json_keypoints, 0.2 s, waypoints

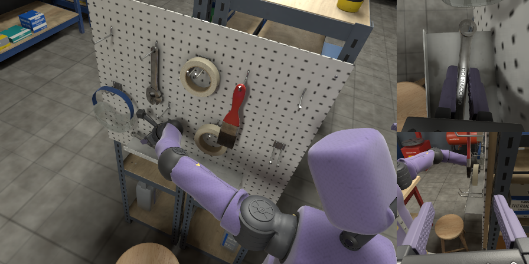R 350 -92 381, -16 98 -7, 99 16 4, 68. L 321 603 41, 12 67 -74, 99 -17 0, 12. Camera -303 217 824, 68 21 -70, 39 -91 11
{"right": {"points": [368.8, -209.8, 389.4, 306.4, -98.7, 379.1, 393.2, -84.6, 382.4]}, "left": {"points": [306.5, 523.5, 129.3, 336.7, 600.7, 41.0, 304.9, 606.2, 40.9]}}

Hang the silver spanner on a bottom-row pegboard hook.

{"right": {"points": [367.3, -210.3, 389.5, 305.1, -99.2, 379.3, 391.9, -85.1, 382.7]}, "left": {"points": [276.1, 508.8, 141.1, 312.3, 587.7, 57.7, 293.0, 593.1, 56.8]}}
